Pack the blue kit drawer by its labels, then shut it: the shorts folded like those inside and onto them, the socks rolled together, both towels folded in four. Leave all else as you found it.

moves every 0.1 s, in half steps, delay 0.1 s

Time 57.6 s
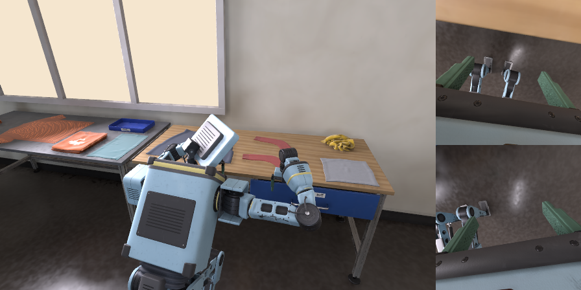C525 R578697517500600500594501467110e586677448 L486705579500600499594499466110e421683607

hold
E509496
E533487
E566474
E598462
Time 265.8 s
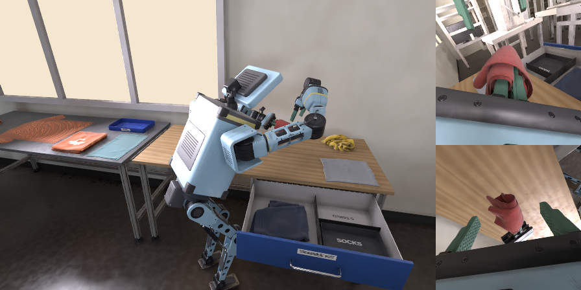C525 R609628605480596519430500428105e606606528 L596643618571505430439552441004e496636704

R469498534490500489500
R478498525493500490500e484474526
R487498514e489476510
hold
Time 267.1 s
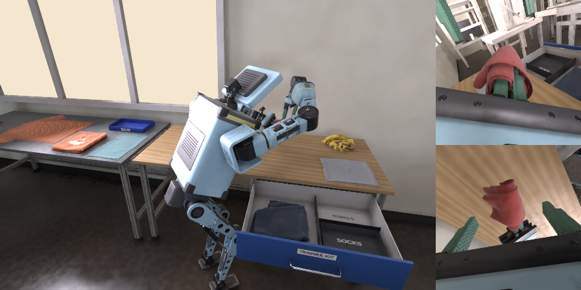C525 R603631613488599512430500429110e603603535 L596643618571505430439552441004e496636704

R497538507497500497500
R497540507
R497540507498500499500
R497540507498500499500
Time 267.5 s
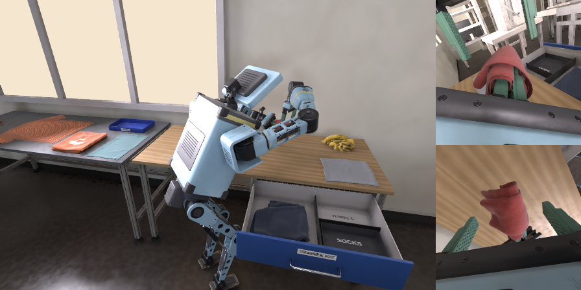C525 R602640615490599511430500429110e604607536 L596643618571505430439552441004e496636704

R497540507499500497500
R495538506497500497500
R496532505
R498524505
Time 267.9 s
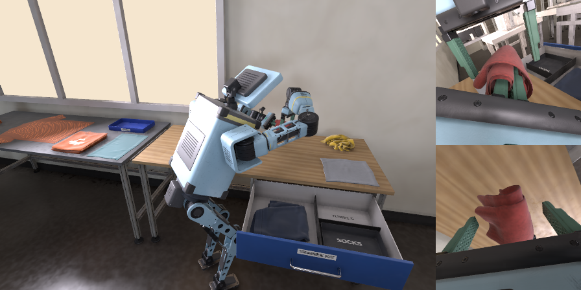C525 R601647616491599509430500429110e604611537 L596643618571505430439552441004e496636704

R498518504
R499510502
hold
hold
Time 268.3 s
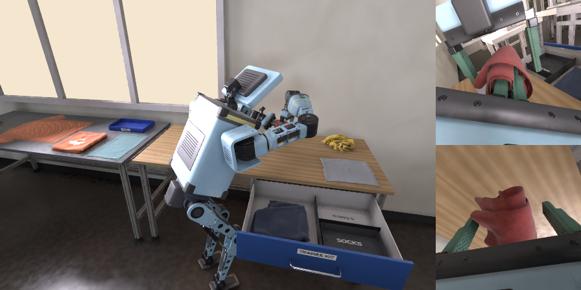C525 R601651617491599509430500429110e605613537 L596643618571505430439552441004e496636704

R500500500500500500491
hold
R499500497
hold
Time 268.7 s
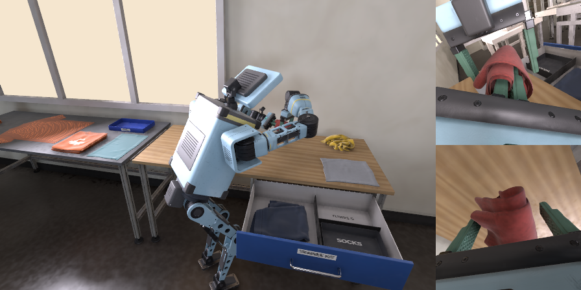C525 R601652617491599509430500429101e605613537 L596643618571505430439552441004e496636704

hold
R500500500500500500491
hold
R500500500498500499491
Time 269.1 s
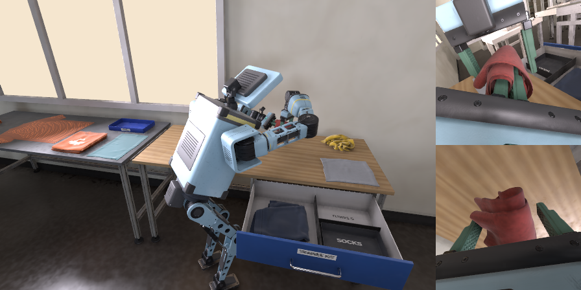C525 R601651617491599509430500429092e605613537 L596643618571505430439552441004e496636704

R498498499
Re499492497
hold
hold
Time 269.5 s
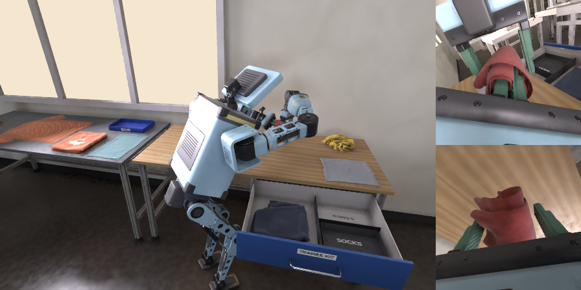C525 R600651616492599508430500429083e604612537 L596643618571505430439552441004e496636704

hold
R500502500502500501490
R498502499
hold
hold
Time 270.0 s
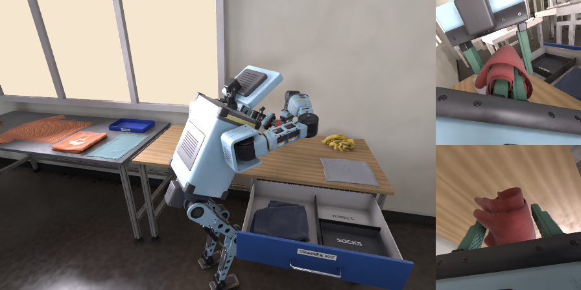C525 R600652616491599509430500429073e605612537 L596643617571505430438552441004e496636704

R500500500500500500491
hold
R499500497
hold
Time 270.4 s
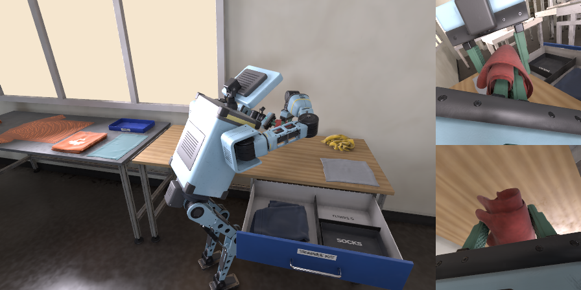C525 R600651616491599509430500429064e605612536 L596643618571505430439552441004e496636704

hold
R499500502500498500490
R500500500
hold
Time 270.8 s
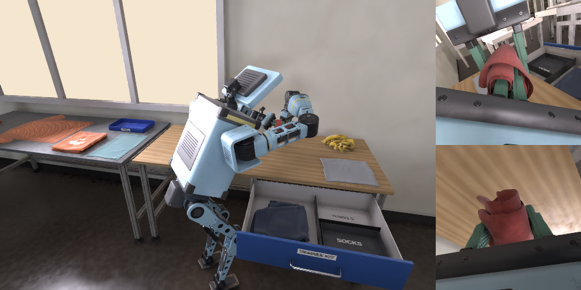C525 R600651616491599509430500428054e605612536 L596643618571505430439552441004e496636704

hold
R498500499500500500490
R498500499500502500490
hold
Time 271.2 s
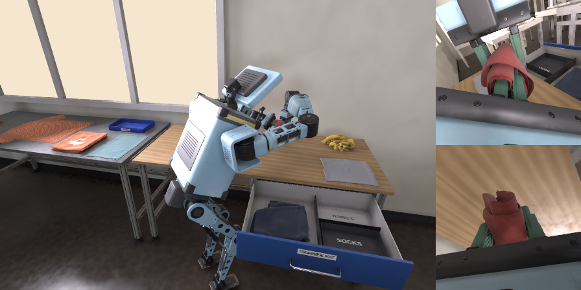C525 R600652616491599509430500429045e605612536 L596643618572505430439552441004e496636704

hold
R500498500500500500491
hold
R500500500
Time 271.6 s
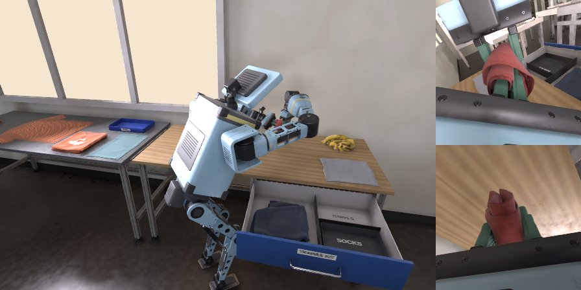C525 R600651616491599509430500429036e605612536 L596643618572505430439552440004e496636704

R498500499500500500490
hold
hold
hold
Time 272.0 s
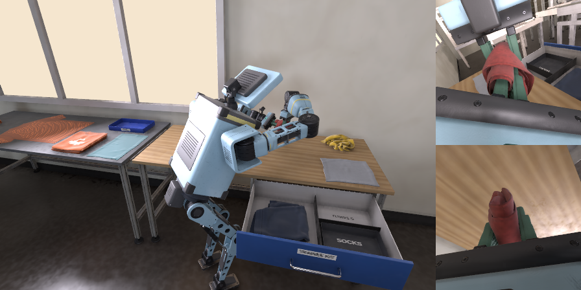C525 R600652615492599509430500429029e605612536 L596643618572505430439552440004e496636704

R497498501500500500490
hold
hold
hold
R497498501500498500490
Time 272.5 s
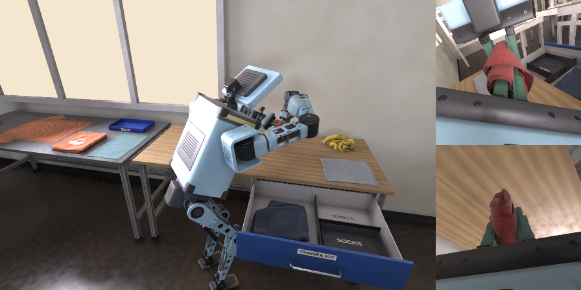C525 R600652615492599508430500429024e605612535 L596643618572505431439552440004e496636704

R497498501499498502490
R497498503499500502490
hold
hold
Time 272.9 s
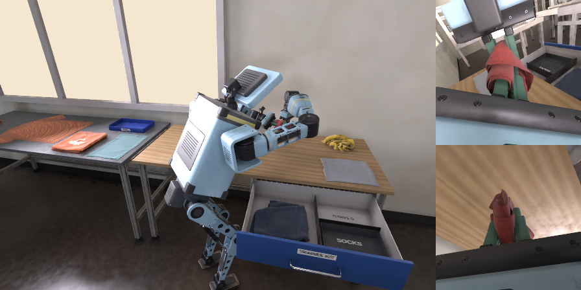C525 R600651615492599508430500429017e605612535 L596643618572505431439551440005e496636704

R497500503501498503491
R497500503501498503491
R495498502
hold
hold
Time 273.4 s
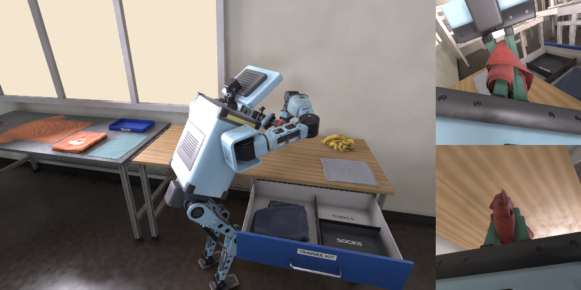C525 R599651615492599508430500429017e605612535 L596643618572505431439551440005e496636704

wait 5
L501500494501502498514
L501500494501502498505
R497500503499500502493 L503500497
R497500503500500500493
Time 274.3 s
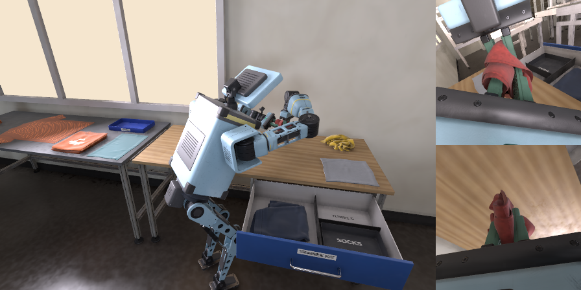C525 R600651615492599508430500429014e605612535 L596643618571505430438552441010e496636704

R497500503502500501493
hold
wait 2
R497500501
R499500497
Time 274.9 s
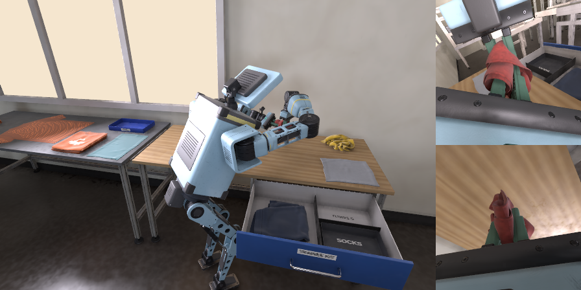C525 R600651615492599509430501429014e605612535 L596643618571505430438552441010e496636704

R502500495
R508500493
R512500488
R514500484
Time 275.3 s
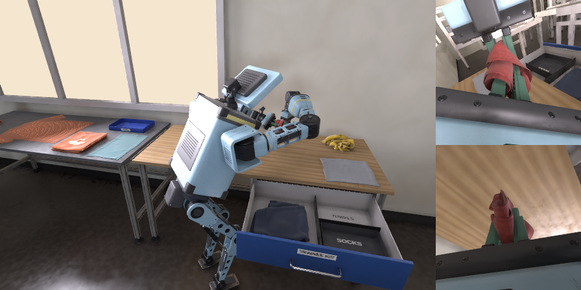C525 R601651613492599509430501429014e606612534 L596643617571505430438552441009e496636704

R516502483
R518502484
R516500483
R517500481
